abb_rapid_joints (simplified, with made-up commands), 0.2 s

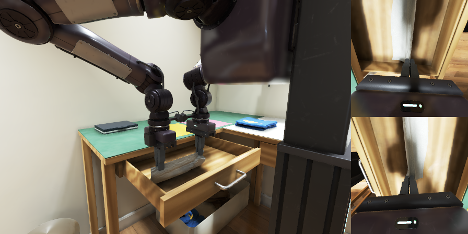R joints 86 4 -121 119 -64 -19 112, 234 -6 789, 0 1 -100, 100 0 0, 2. L joints 79 52 -121 135 -64 -33 78, 233 182 789, 0 0 -100, -100 0 0, 2. Torso joints 725. Base. Camera -169 450 1031, 76 -63 -17, -64 -77 0
T_ROB_R: MoveAbsJ [86.0,4.0,-120.9,119.5,-63.8,-18.7,112.0], v10, fine, tool0;
T_ROB_R: g_MoveTo 2.1;
T_ROB_L: MoveAbsJ [78.8,52.3,-121.0,135.3,-64.3,-32.6,77.6], v10, fine, tool0;
T_ROB_L: g_MoveTo 2.0;
Set_torso [724.8];
Set_base [0.0,0.0,0.0];

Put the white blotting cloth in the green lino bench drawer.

T_ROB_R: MoveAbsJ [84.0,3.0,-122.5,118.3,-62.9,-20.7,111.8], v80, fine, tool0;
T_ROB_R: g_MoveTo 3.1;
T_ROB_L: MoveAbsJ [77.1,51.4,-123.0,133.9,-61.6,-34.9,76.1], v80, fine, tool0;
T_ROB_L: g_MoveTo 3.0;
Set_torso [725.9];
